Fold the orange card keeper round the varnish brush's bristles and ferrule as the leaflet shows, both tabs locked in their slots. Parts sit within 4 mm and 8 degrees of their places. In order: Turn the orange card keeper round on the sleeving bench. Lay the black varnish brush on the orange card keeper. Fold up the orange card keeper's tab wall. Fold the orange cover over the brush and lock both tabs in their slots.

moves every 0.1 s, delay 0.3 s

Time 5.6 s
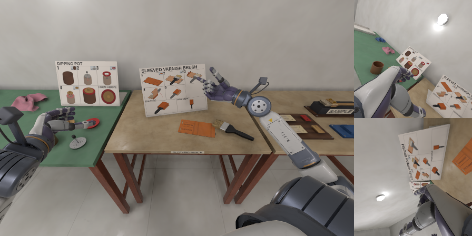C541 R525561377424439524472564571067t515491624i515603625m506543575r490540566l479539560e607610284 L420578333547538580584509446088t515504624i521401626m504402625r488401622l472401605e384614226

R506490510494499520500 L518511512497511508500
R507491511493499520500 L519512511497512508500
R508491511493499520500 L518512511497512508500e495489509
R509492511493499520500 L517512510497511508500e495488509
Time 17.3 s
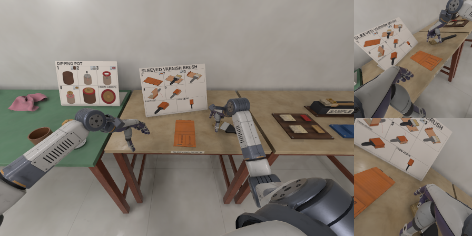C541 R549639393486599501493498600066t515491624i516602625m506543575r490540566l479539560e572630297 L456623349531594489457503410088t515504624i521401626m504402625r488401622l472401605e391589261

R519500503501519505500
R518500503501520505500
R518499503502520504500
R518500503503520504500
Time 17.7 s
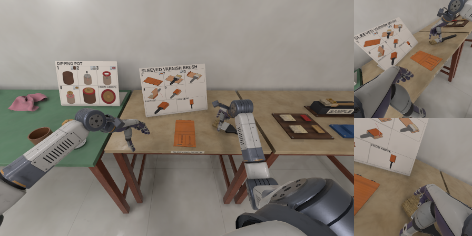C541 R557639395480598507521497598066t515491624i516602625m506543575r490540566l479539560e569632295 L456623349531594489457503410088t515504624i521401626m504402625r488401622l472401605e391589261

R519500503503519504500
R516500503502518504500
R511500502501512503500
hold
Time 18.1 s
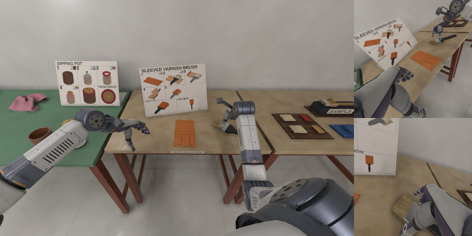C541 R564638396476596516547497588066t515491624i516602625m506543575r490540566l479539560e566633295 L456623349531594489457503410088t515504624i521401626m504402625r488401622l472401605e391589261

hold
hold
hold
Rt500499500i501501500m500501511r500500503l501500501
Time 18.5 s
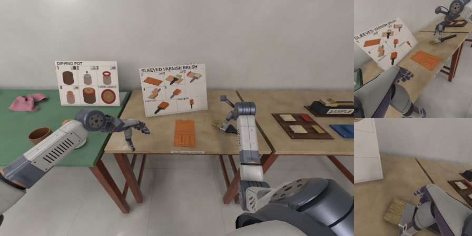C541 R569638397475594522561498579066t515491624i516602625m506543575r490540566l479539560e563634295 L456623349531594489457503410088t515504624i521401626m504402625r488401622l472401605e391589261

Rt500498500i503502500m499512532r499501525l501497512
Rt500497499i505503499m498540546r496526550l499509537
Rm498559537r496552551l494540546
Rm499550517r498563528l492567527
Rm500523502r501536508l492554506
